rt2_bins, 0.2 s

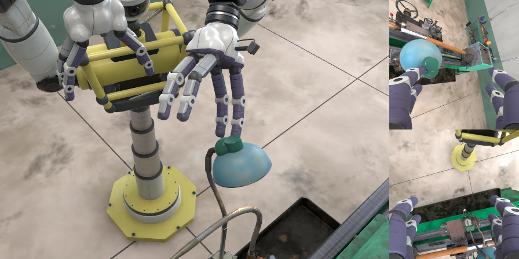R 549 -158 1533, 0 0 -100, -14 99 0, 202, tips 29 -117 235, 29 116 235, -29 116 235, -29 -116 235. L 832 29 1555, 68 -42 -60, 17 -71 69, 184, tips 29 112 235, 29 -98 241, -29 -111 235, -29 111 235. Camera 1454 -212 2230, -65 23 -73, 33 94 0

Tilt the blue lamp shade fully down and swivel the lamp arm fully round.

0 128 128 128 128 128 128 0 128 128 128 128 128 128 128 128 128 128 128 128 107 143 142 128 128 128 12 128 131 127 128 121 127 128 126 128 128 130 128
